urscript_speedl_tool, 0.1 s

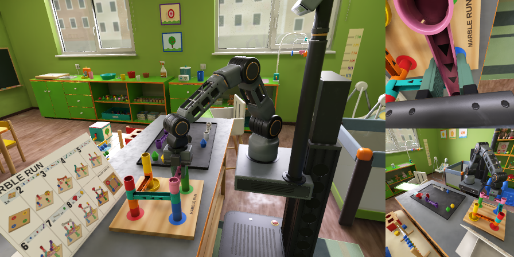R -66 468 677, -1 100 -2, 99 0 -16, 23. Base. Camera 624, -1 40 92, 100 4 0

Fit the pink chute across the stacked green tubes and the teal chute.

speedl(in_tool([-0.001, -0.001, -0.009, -0.02, -0.01, -0.01]), a=5)
rq_move(150)
set_base([0.000, 0.000, 0.00])
